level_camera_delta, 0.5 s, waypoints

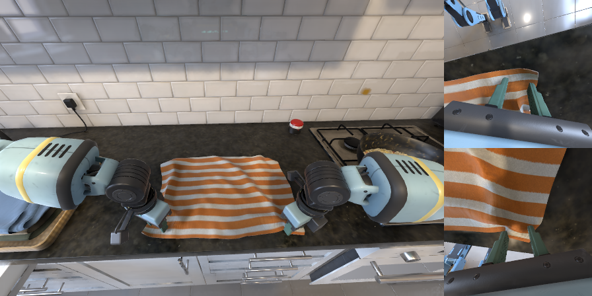R 211 486 200, -1 100 -1, 91 1 42, 38. L -190 487 207, 1 100 0, -91 1 42, 38. Base. Head 0 42. Camera 1410, 0 67 74, 100 0 0

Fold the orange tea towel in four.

R507487503500500499511 L494486506500500500511
